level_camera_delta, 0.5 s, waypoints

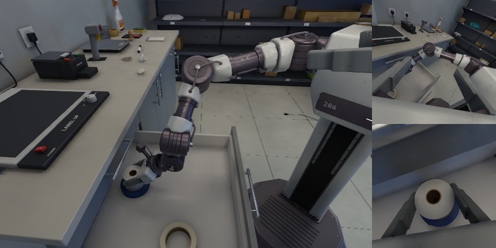R -219 600 472, -78 61 17, 21 -1 98, 74. L 215 77 266, -43 29 86, 88 -9 47, 104. Camera 666, -1 60 80, 100 1 0

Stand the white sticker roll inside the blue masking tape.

R500505499499486495491 L500500500500500500500
